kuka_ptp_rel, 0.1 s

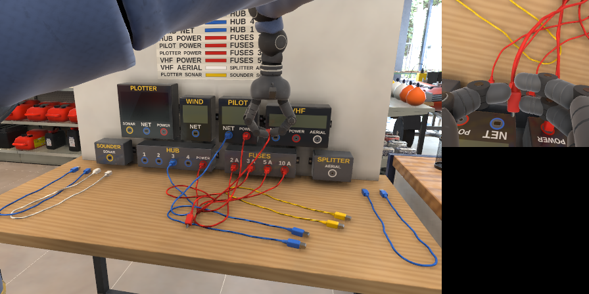R joints 121 49 -124 95 -75 17 35, 821 -425 182, 8 2 -100, -14 99 1, 6, tips 0 -17 158, 15 8 161, -15 15 160. Torso joints 652. Base. Camera -103 -538 413, 93 26 -28, 27 -96 0

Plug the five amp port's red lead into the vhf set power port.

PTP_REL {A1 -0.33, A2 0.60, A3 -0.71, A4 -1.66, A5 0.24, A6 -0.09, A7 -0.75}
GRIP(0.0)
